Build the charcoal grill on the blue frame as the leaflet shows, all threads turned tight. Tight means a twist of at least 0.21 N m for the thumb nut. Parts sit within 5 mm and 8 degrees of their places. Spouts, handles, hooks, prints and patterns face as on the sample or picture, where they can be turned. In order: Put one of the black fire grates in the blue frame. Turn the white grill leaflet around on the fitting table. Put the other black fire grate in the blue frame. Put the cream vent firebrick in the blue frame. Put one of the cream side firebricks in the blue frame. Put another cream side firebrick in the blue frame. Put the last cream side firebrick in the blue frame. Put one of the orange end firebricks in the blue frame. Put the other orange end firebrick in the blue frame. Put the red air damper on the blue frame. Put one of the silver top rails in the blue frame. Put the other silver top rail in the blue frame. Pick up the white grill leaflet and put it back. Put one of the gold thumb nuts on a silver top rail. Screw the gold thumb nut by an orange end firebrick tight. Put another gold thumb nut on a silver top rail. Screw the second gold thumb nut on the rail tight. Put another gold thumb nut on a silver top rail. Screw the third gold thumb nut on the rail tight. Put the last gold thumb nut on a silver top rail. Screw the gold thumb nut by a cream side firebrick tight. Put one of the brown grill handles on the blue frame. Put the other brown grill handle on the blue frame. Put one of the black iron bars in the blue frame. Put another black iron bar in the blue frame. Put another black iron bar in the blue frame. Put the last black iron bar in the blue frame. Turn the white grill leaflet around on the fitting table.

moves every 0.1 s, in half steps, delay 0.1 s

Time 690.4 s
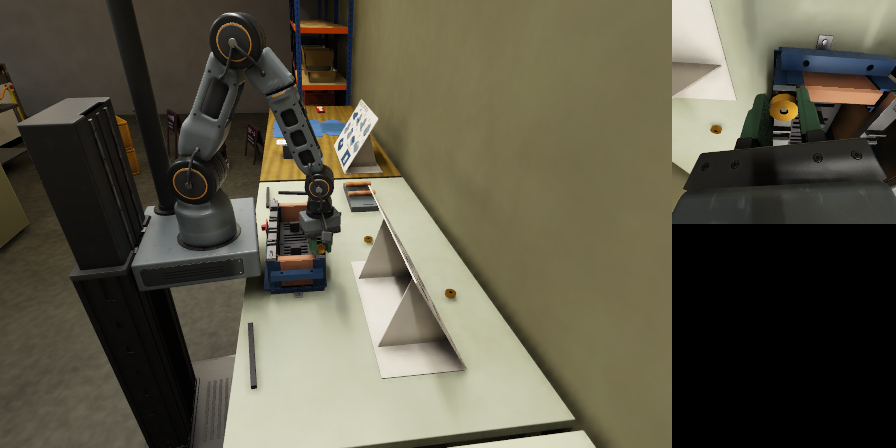C530 R497641446500600500404500473029e458516447

R500500500500606500500
R500500500500594500500
R500498500500576500500
R500498500500552500500
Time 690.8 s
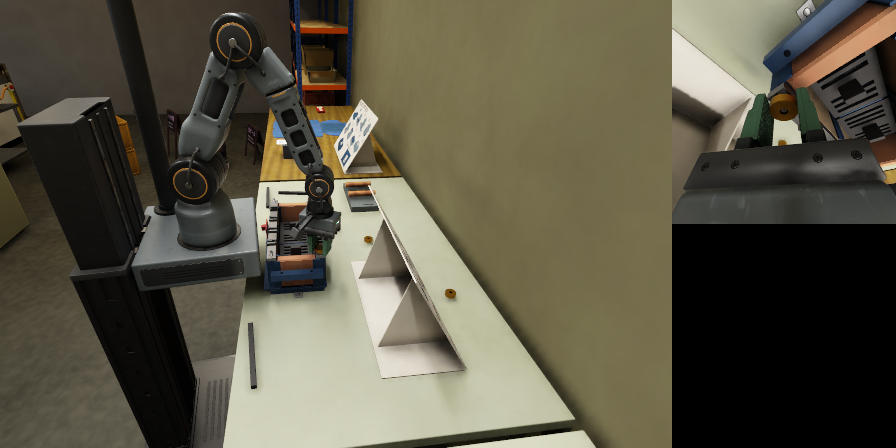C530 R497641446500600500410500543029e458516447

R500498500500532500500
R500498500500524500500
R500498500500522500500
R500498500500518500500
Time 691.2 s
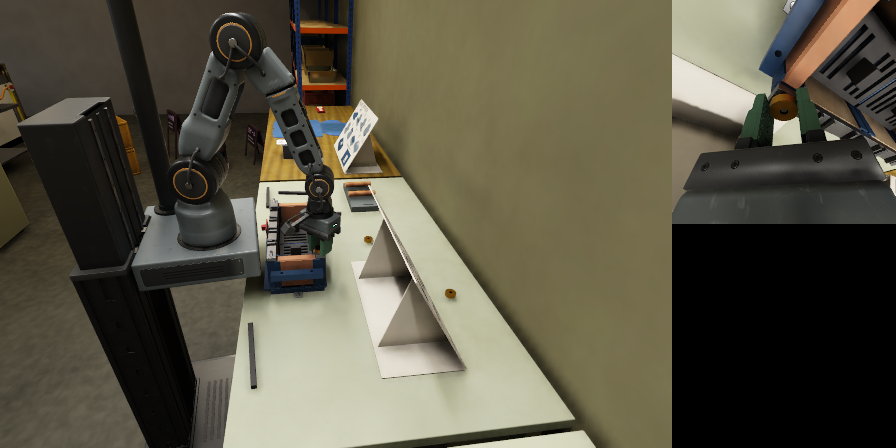C530 R497642446500600500423500563029e458516447

R500500500500500500500
hold
hold
hold
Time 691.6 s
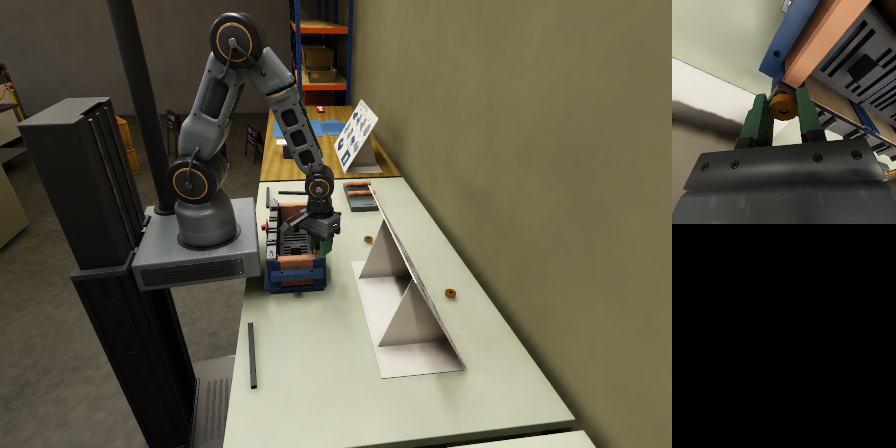C530 R497641446500600500424500565029e458516447

hold
R500500500500498500511
hold
hold
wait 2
